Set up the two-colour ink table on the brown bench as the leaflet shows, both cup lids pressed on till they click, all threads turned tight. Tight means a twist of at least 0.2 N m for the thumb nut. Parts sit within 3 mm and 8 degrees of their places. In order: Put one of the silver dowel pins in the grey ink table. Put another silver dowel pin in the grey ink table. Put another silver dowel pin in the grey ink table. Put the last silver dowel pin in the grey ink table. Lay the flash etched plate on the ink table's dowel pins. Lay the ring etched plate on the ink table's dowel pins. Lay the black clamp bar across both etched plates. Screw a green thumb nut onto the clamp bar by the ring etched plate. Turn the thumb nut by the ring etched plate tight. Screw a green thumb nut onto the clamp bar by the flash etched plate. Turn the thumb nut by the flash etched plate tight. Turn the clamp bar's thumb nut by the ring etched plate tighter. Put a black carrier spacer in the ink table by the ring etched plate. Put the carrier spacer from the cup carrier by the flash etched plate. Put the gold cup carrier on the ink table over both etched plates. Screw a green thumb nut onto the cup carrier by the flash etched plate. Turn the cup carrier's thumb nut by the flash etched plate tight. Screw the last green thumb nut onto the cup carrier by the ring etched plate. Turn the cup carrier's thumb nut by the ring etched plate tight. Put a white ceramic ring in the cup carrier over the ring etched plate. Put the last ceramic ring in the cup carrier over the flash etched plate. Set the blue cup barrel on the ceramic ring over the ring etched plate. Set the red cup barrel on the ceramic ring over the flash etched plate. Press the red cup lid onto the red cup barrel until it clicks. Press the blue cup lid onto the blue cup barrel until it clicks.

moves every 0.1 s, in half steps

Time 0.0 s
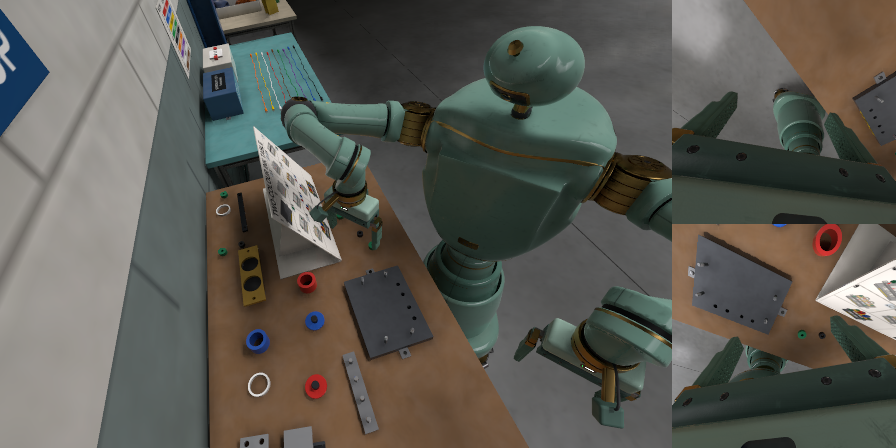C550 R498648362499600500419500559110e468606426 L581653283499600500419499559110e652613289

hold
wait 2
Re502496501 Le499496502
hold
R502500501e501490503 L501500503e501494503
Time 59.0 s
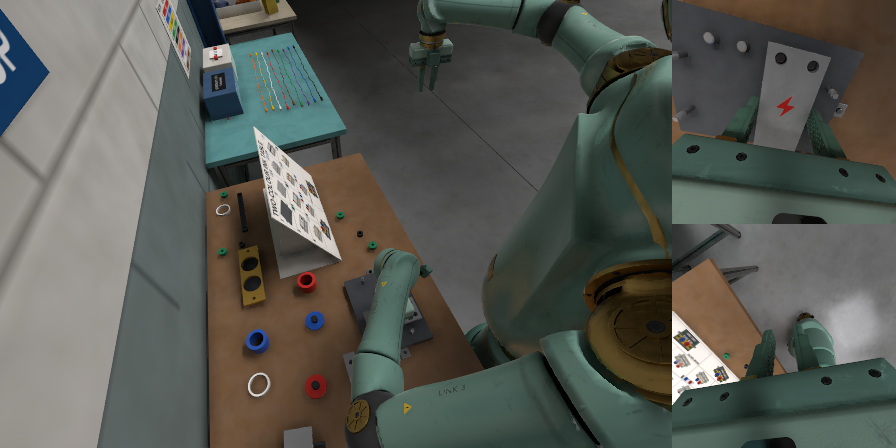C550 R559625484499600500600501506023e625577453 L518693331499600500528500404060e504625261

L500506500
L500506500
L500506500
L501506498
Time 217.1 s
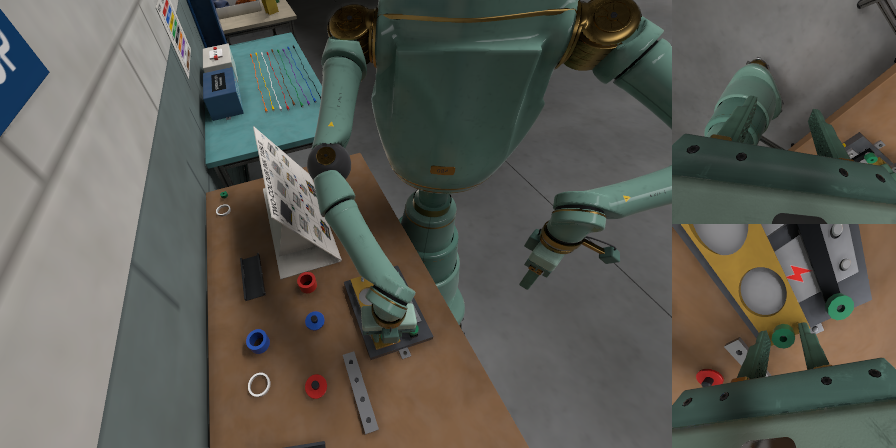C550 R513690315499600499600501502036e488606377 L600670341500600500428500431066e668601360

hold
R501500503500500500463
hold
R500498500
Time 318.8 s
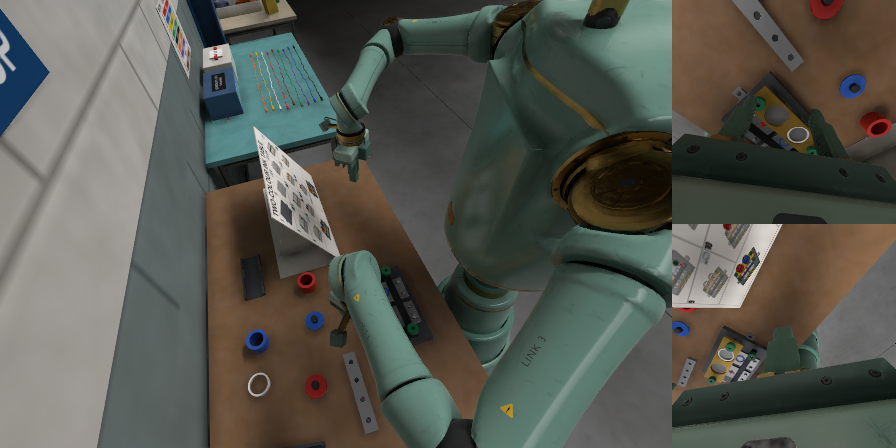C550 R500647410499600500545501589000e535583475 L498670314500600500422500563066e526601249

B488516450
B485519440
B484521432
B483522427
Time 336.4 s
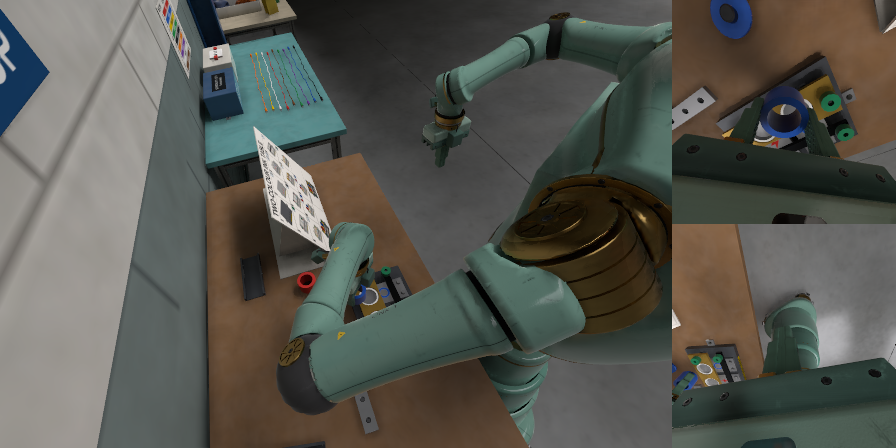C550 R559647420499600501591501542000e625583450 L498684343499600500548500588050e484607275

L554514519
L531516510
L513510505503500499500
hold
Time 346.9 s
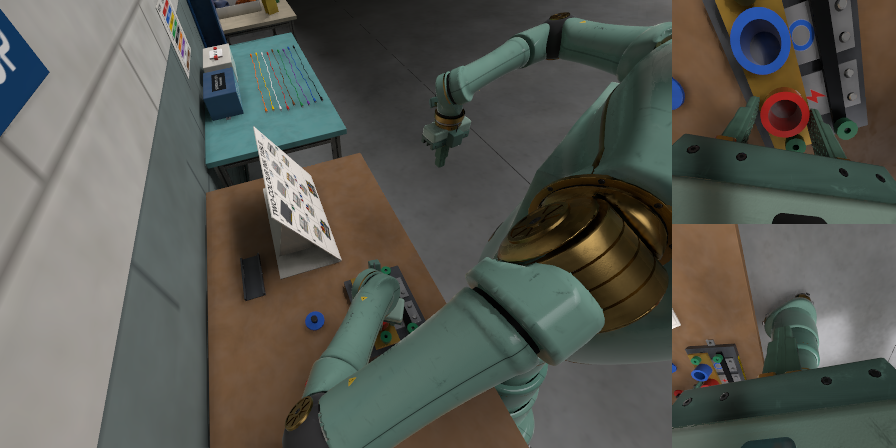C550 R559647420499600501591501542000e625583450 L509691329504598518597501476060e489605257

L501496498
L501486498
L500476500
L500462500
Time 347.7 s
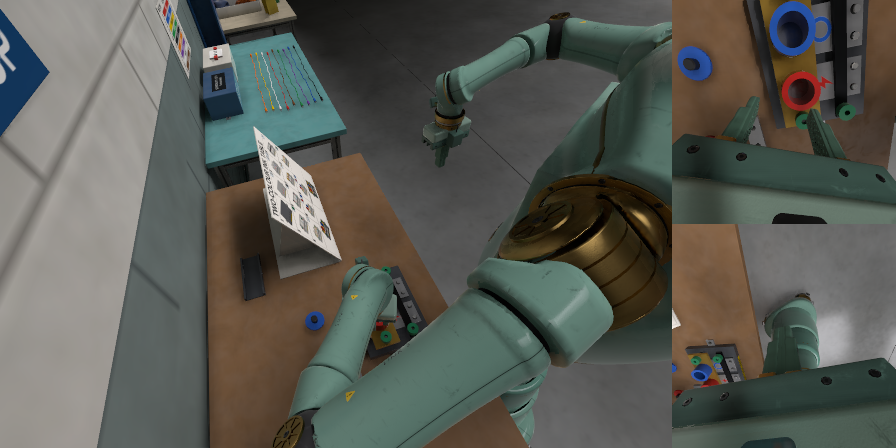C550 R559647420499600501591501542000e625583450 L504681324501599517599501488060e488596251

L438508447491468500500
L439514445493468501500
L440514444493466501500
L440514444491466500500
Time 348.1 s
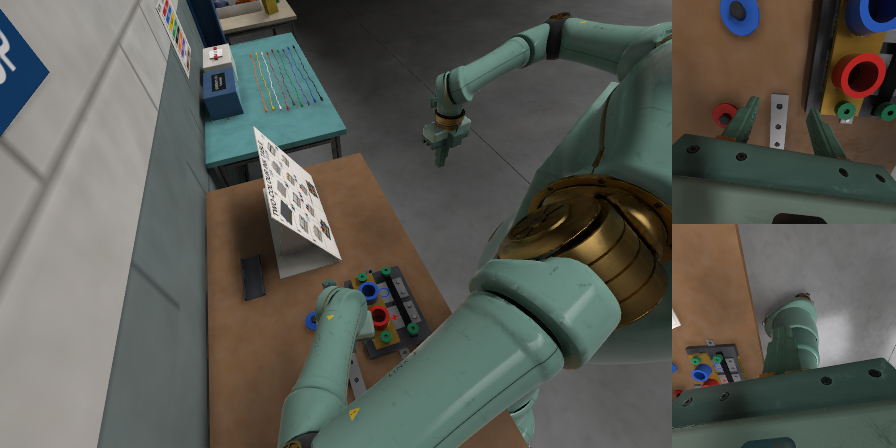C550 R559647420499600501591501542000e625583450 L488683310498599510599501516060e489590245

L439516445491468500500
L441518446492468498500
L442518447492468498500
L447520452492470498500
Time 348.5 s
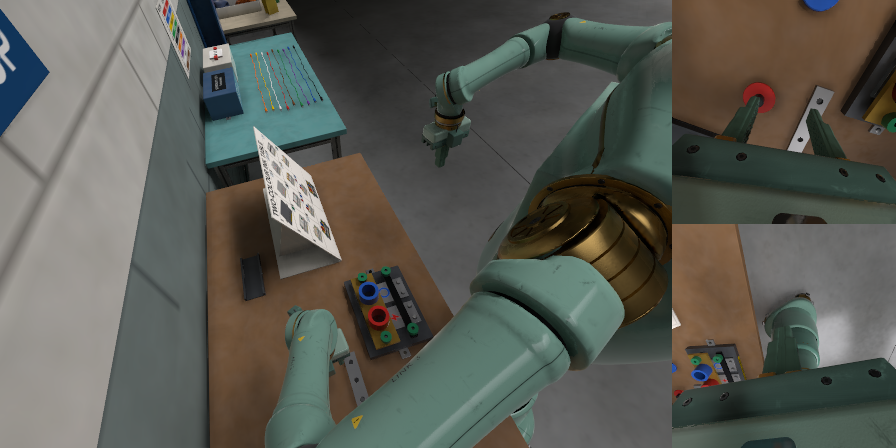C550 R559647420499600501591501542000e625583450 L475687299498600503592500540060e490587243

L454522459494474499500
L472524473497480498500
L485520485497486498500
L493510492
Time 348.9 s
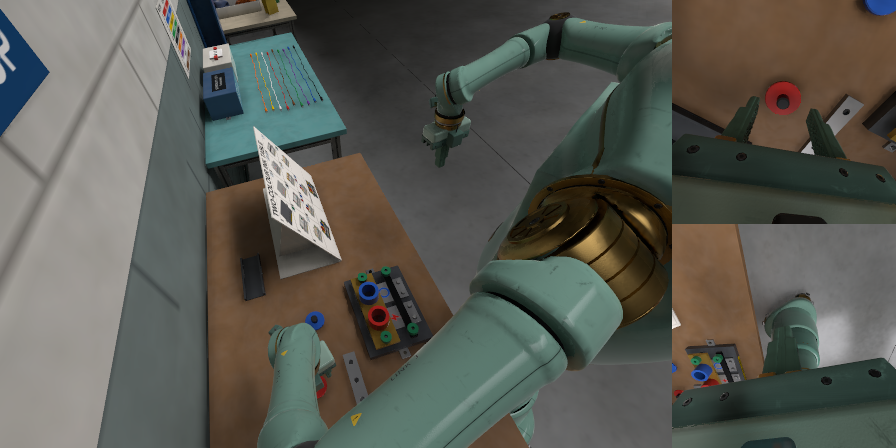C550 R559647420499600501591501542000e625583450 L469692293500600500585500552060e490589244

L499502497
hold
hold
L502510501500500500470
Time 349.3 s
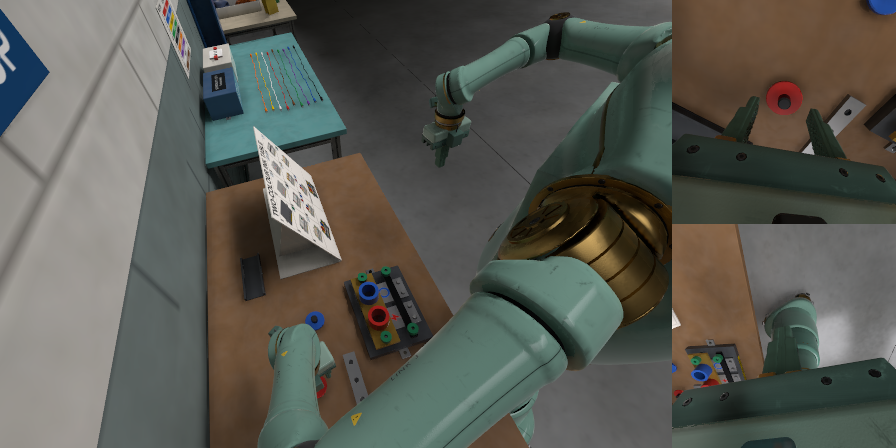C550 R559647420499600501591501542000e625583450 L470692293499600500585500552060e490589244

L501522503
L502528501
L501530498
L501520498
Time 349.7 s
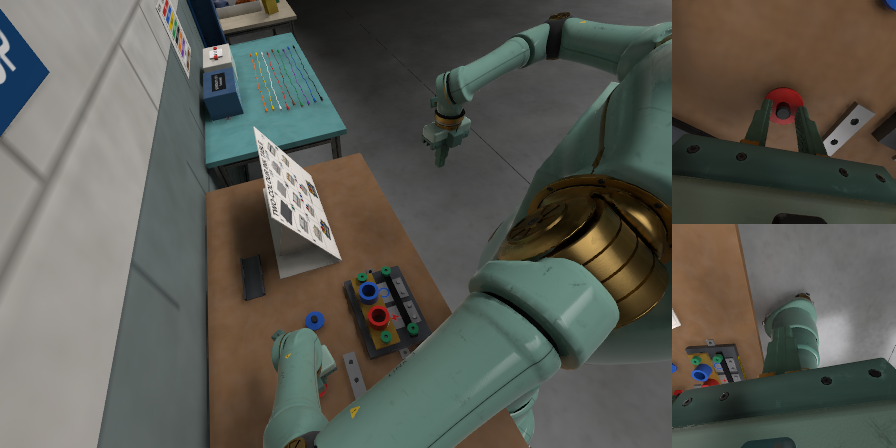C550 R559647420499600501591501542000e625583450 L470699293500600500585500552030e490593246

hold
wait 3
L500498500500500500470
hold
hold
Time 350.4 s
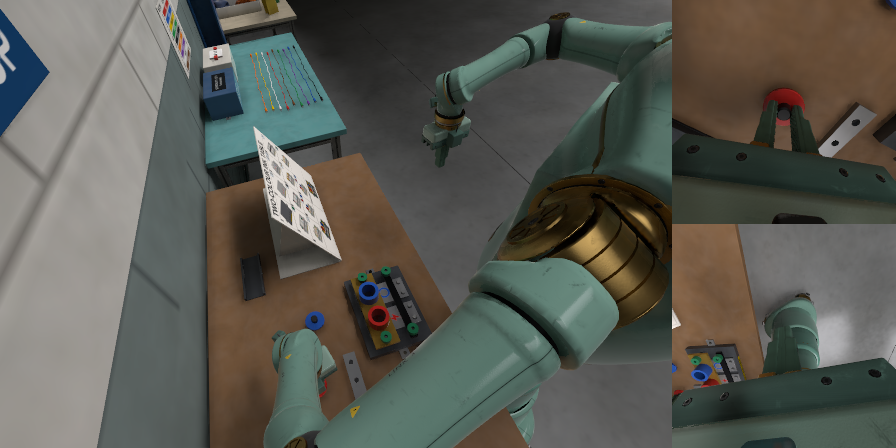C550 R559647420499600501591501542000e625583450 L470699293500600500585500552017e490593246

hold
L502490501
L503472504
L512452511
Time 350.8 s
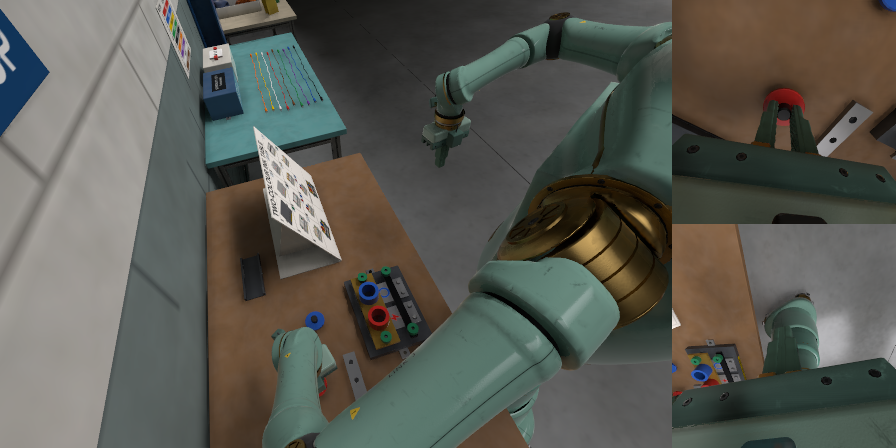C550 R559647420499600501591501542000e625583450 L470696294499600500586500552016e490591245

L528438525
L544438540
L563450556
L574466564
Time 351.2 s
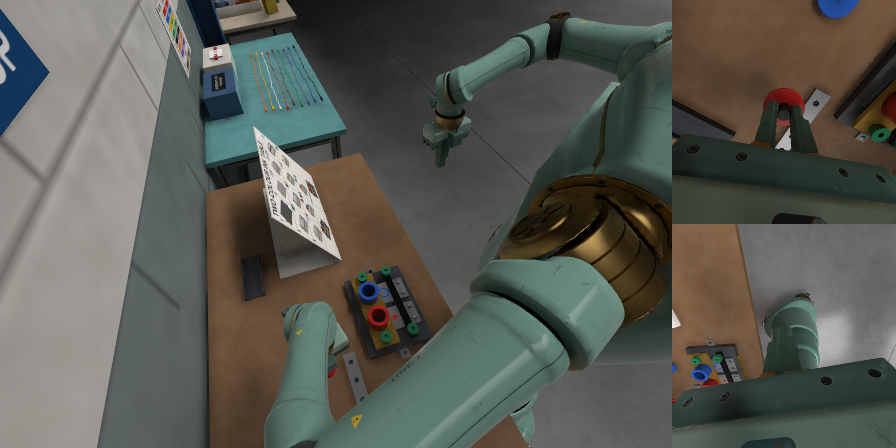C550 R559647420499600501591501542000e625583450 L479684302499600500585501552016e490587244

L576476570
L581480573e486536542
L579482572e483538550
L577486568
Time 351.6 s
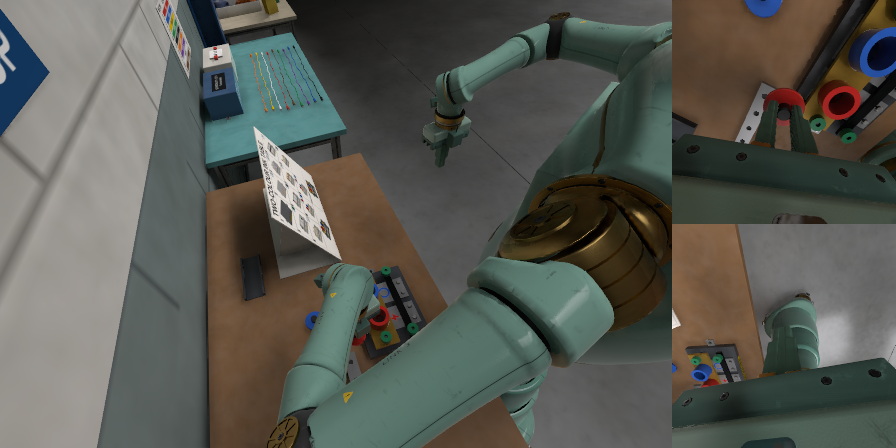C550 R559647420499600501591501542000e625583450 L496679317499600500585501552016e487595252

L571492562
L553500548
L536510529
L520512513
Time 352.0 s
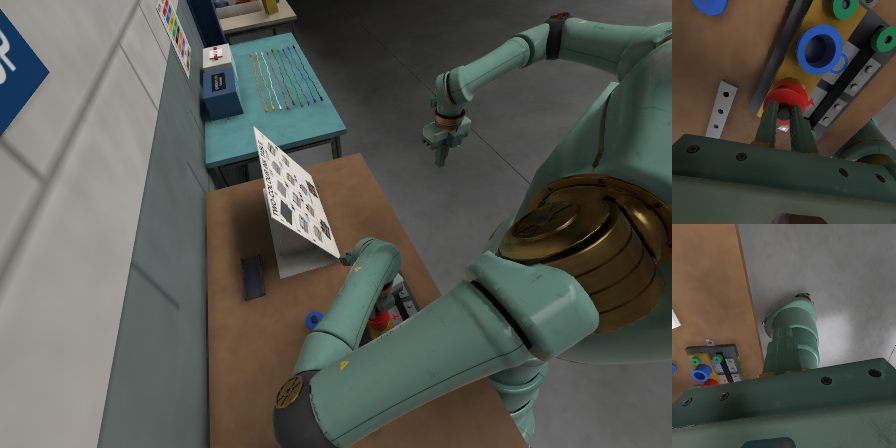C550 R559647420499600501591501542000e625583450 L507679327500600500586501552016e486604263

L507506504
hold
hold
L500500500
L502502501
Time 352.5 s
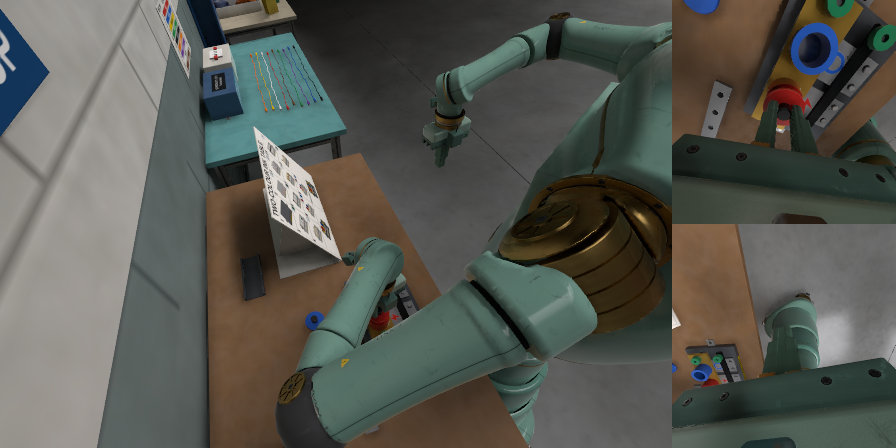C550 R559647420499600501591501542000e625583450 L509680329500600500586500552016e486605264

L503506499
L501508498
L500508500
L500508500
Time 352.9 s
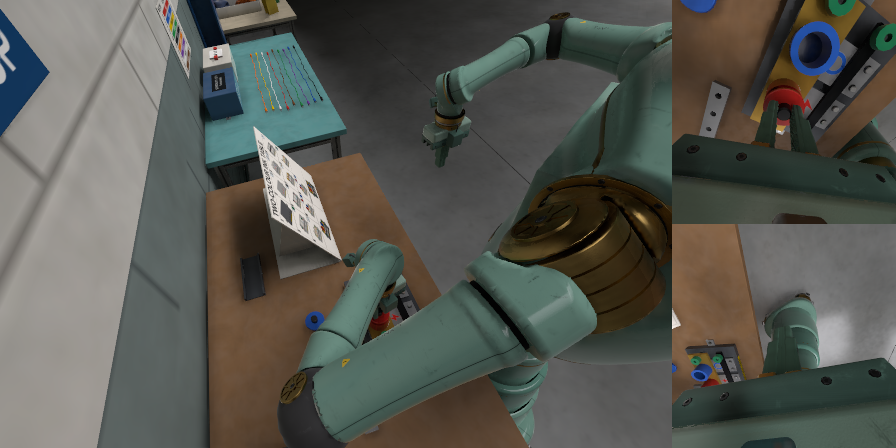C550 R559647420499600501591501542000e625583450 L509682329500600500586500552016e486606264

L501508498
L501506498
L500506500
L500504500
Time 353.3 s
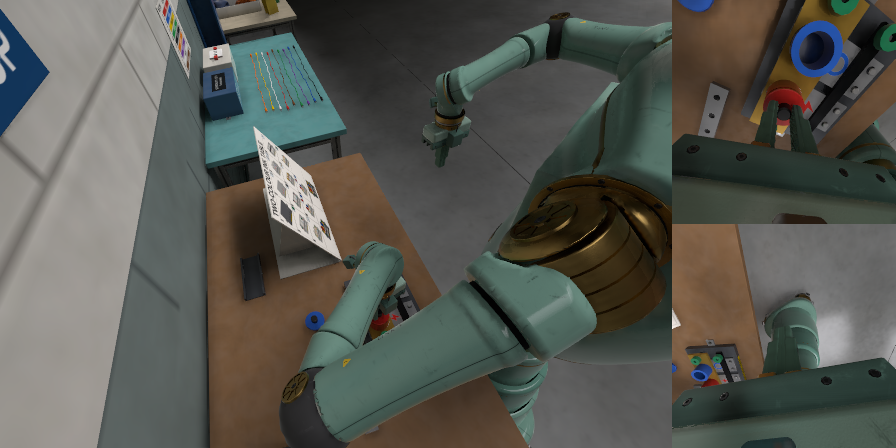C550 R559647420499600501591501542000e625583450 L509683328500600500586500552016e487606264

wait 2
L501504498
L501508498
L501510498
L501512498
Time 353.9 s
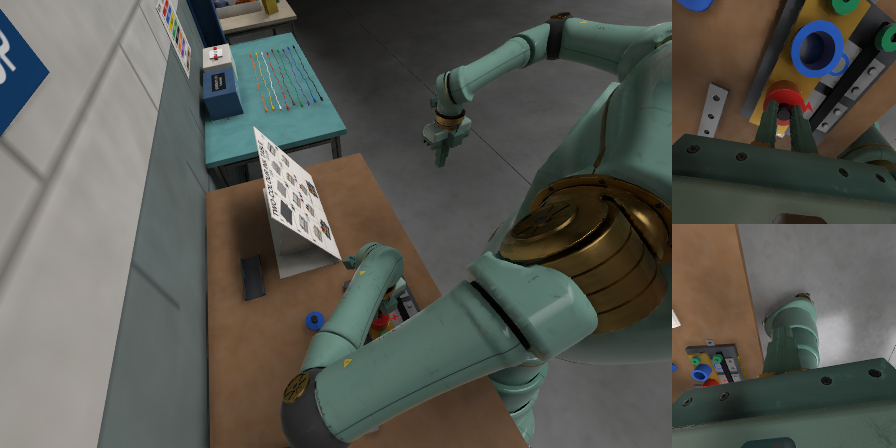C550 R560647420499600501591501542000e625583450 L509684328500600500586500552016e487606264

L501512498
hold
L501506498
L501502498
L501500498
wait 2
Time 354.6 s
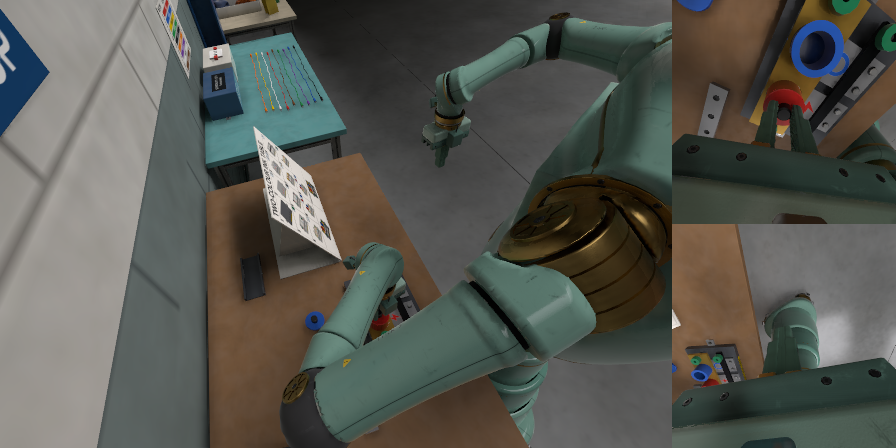C550 R559647420499600501591501542000e625583450 L509684328500600500586500552016e487607264

L500500500500500500514
hold
hold
hold
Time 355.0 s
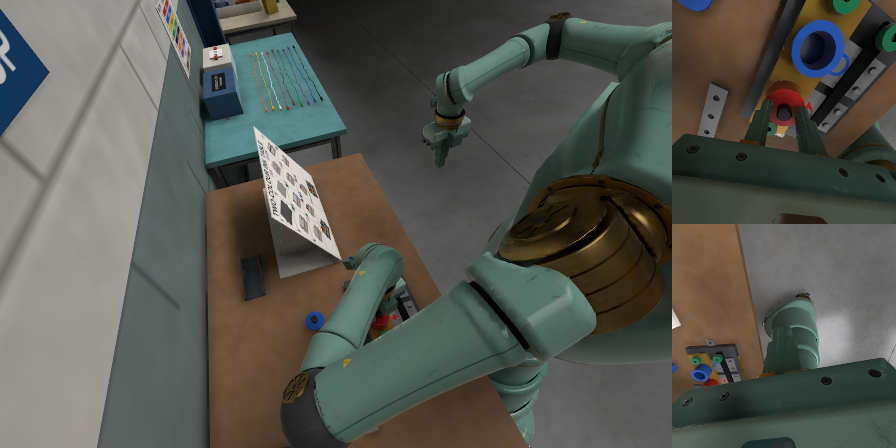C550 R559647420499600501591501542000e625583450 L509684328500600500586500552030e487607264

L500492500
L500478500
L488468500
L467466502
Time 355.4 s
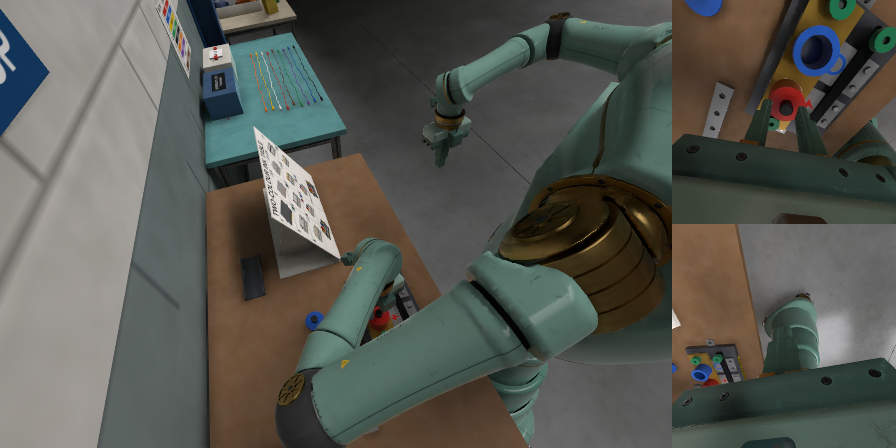C550 R559647420499600501591501542000e625583450 L507679329500600500586500552030e486604263

L443478507
L424502508
L415520510
L412528510
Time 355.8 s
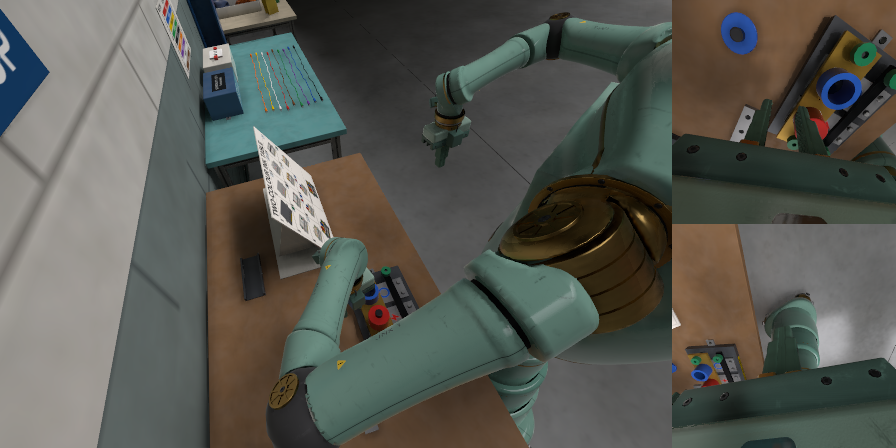C550 R559647420499600501591501542000e625583450 L490680330500600500585500552030e484601263

L415530510
L417532509501500503500
L423534507
L436532508
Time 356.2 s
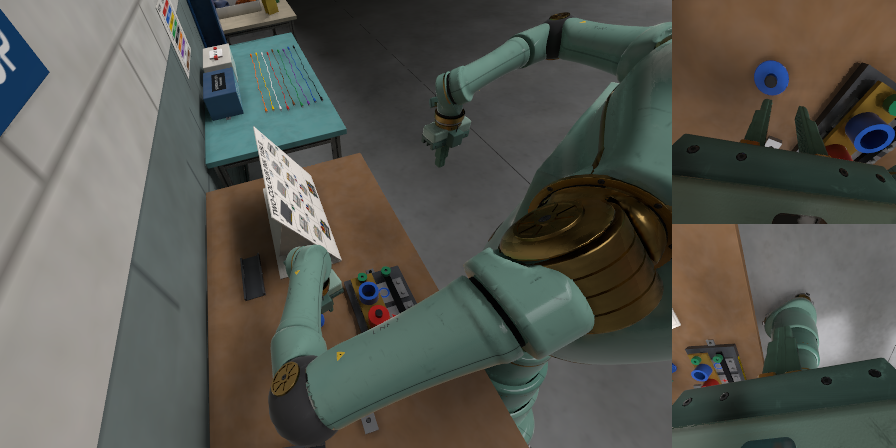C550 R559647420499600501591501542000e625583450 L474686332500600500585500552030e484603267

L453530506
L476526502
L488518500
L496508500
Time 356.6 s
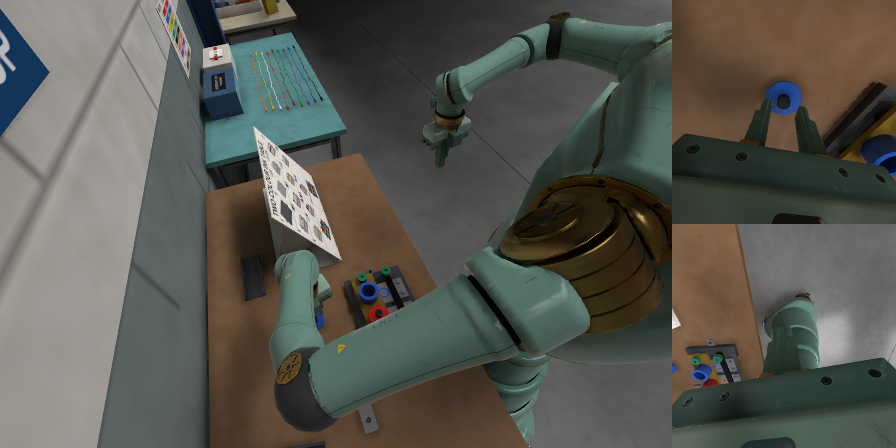C550 R559647420499600501591501542000e625583450 L467692333499600500585500552030e485606270

hold
hold
hold
L501508498
L502518501
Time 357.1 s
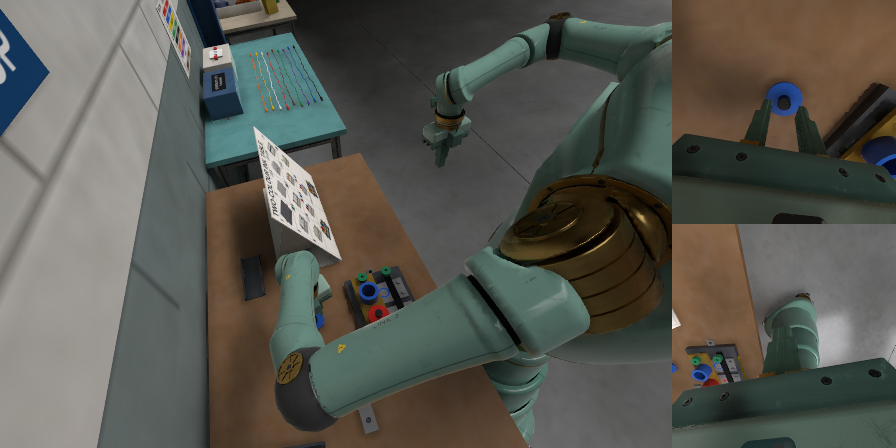C550 R559647420499600501591501542000e625583450 L467693333499600500585501552030e485606270

L502528501
L500530500
L501518498
hold
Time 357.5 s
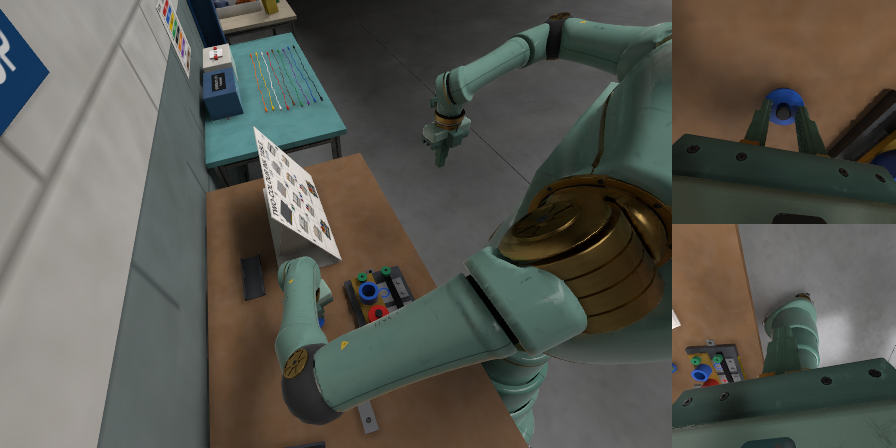C550 R559647420499600501591501542000e625583450 L467699333499600500585501552030e486609272

L500500500
L500500500
L500500500500500500470
hold
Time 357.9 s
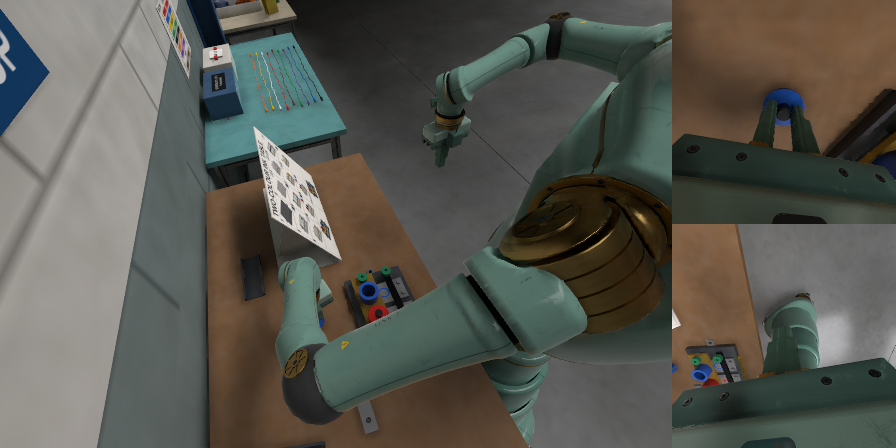C550 R559647420499600501591501542000e625583450 L467699333499600500585501552019e486609273

hold
hold
L502496501
L504480500
L508462502
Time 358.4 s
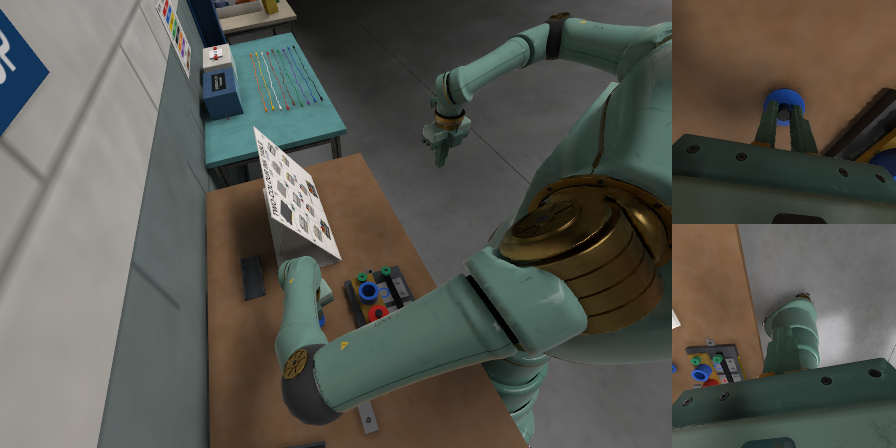C550 R559647420499600501591501542000e625583450 L467697333499600500585501552016e486608272

L525444509
L544434515
L566438521
L583448528
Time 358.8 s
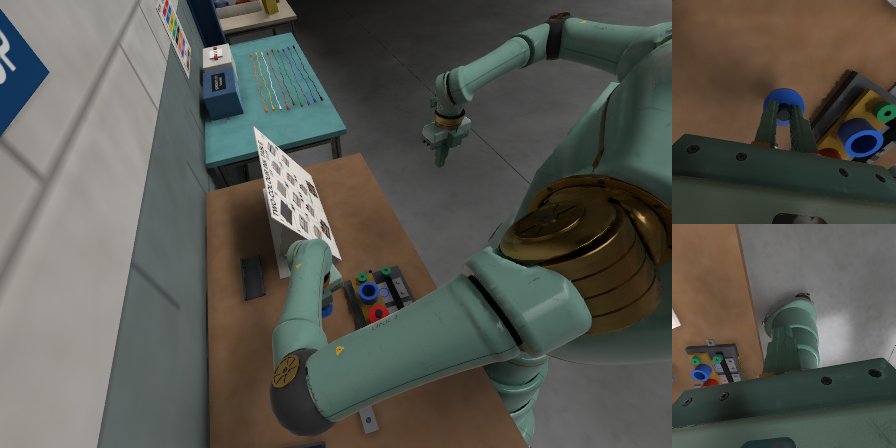C550 R559647420499600501591501542000e625583450 L476684336499600501585501552016e484604269

L593456531
L594464532
L591480530
L579494526
